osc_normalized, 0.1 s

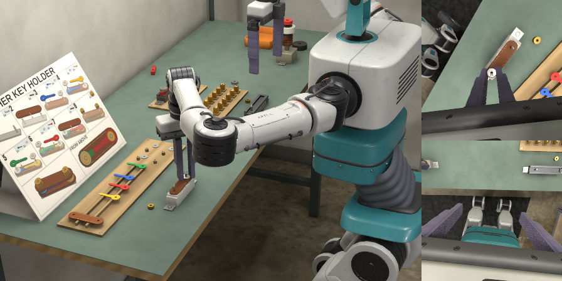R 304 27 266, 0 0 -100, 0 -100 0, 128. L 386 313 46, 0 0 -100, 63 78 0, 19. Base. Camera -460 1591 963, 45 -75 -47, -86 -50 -3

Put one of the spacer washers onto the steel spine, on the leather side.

[0.000, 0.000, 0.000, 0.000, 0.000, 0.000, -1.00, 0.000, 0.000, 0.000, 0.000, 0.000, 0.000, 0.47, 0.000, 0.000, 0.000]
